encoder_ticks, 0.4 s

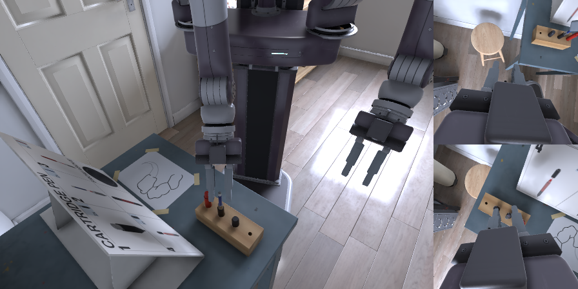R joints -26 30 54 77 22 -17 -10, 503 3 119, 54 14 -83, 23 -97 -2, 26. L joints 32 15 58 101 -62 -36 9, 417 272 162, 58 -26 -77, -40 -92 1, 30. Torso joints 792. Base. Camera 831 119 584, -70 -25 -67, -29 96 -5
1748,2395,2668,2925,2302,1856,1934,26,2408,2218,2708,3197,1343,1636,2147,30,792,0,0,2048

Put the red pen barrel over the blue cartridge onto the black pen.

1786,2336,2670,2897,2034,2038,2027,26,2407,2219,2708,3196,1343,1636,2147,30,792,0,0,2048
